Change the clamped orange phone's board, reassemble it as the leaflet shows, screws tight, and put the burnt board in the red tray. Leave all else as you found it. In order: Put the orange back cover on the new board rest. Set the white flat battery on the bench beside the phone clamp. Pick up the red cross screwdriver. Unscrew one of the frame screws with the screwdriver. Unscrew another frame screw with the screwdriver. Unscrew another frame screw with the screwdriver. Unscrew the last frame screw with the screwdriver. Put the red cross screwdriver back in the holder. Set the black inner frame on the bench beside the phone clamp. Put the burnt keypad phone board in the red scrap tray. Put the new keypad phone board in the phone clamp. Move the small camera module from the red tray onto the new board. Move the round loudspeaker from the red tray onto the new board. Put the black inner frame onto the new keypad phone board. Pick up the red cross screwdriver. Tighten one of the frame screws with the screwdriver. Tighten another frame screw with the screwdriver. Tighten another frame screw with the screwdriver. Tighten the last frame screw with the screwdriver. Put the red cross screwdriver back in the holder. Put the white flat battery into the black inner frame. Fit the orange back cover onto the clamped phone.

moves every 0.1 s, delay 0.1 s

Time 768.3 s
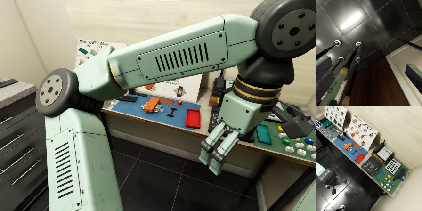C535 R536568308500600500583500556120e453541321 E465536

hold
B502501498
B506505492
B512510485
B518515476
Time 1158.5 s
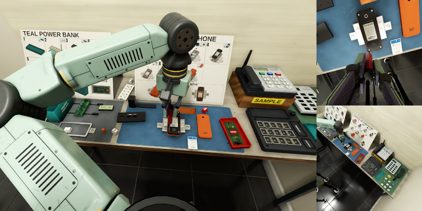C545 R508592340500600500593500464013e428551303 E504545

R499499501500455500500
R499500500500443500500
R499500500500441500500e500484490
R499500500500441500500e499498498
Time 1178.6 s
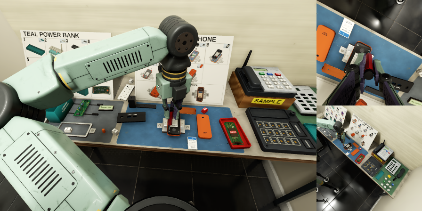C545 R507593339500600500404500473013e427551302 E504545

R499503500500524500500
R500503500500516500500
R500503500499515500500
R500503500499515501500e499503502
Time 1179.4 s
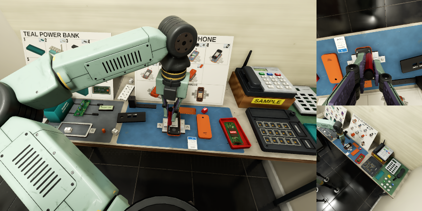C545 R507593339500600500404500528013e427550301 E504545

R499503500499514500500
R500503500499514500500
R500503500499515500500
R500503500500515501500e500497499
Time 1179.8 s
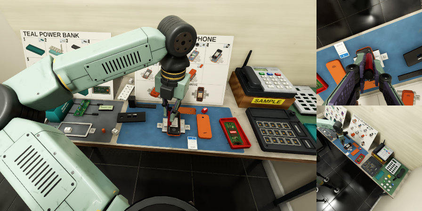C545 R507593339500600500413500548013e427553302 E504545

R500503500500515500500e501490495
R499503500500515500500
R499503500499515500500
R500503500499515500500
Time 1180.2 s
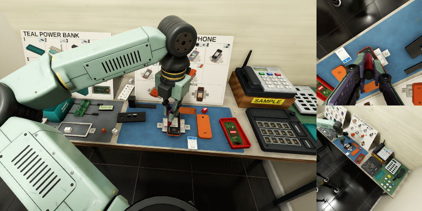C545 R507593340501600501423500563013e427550301 E504545

R500503500500515501500
R500503500500515501500
R499503500499515500500e501497499
R499503500499515500500e500490495
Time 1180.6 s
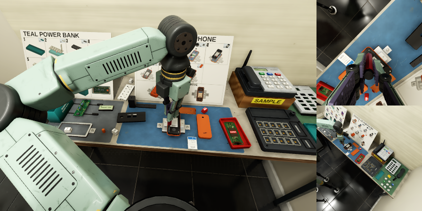C545 R507593340500600500440500580013e427552302 E504545

R500503500500515500500
R500500500500499500500e501501501
hold
hold
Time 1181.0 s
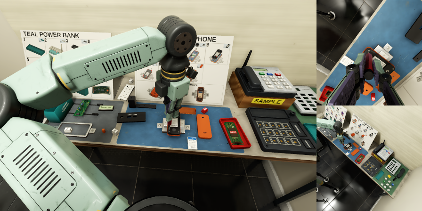C545 R507593340500600500443500582013e427551301 E504545

hold
R500500500
hold
R500498500
R500495500
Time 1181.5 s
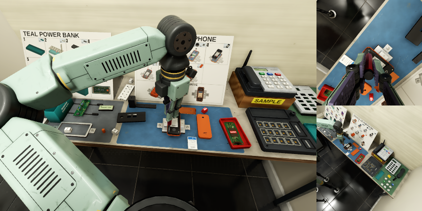C545 R507593340501600500443500582013e427551301 E504545

R500493500
R500493500
R499494501
R497495504500503500500
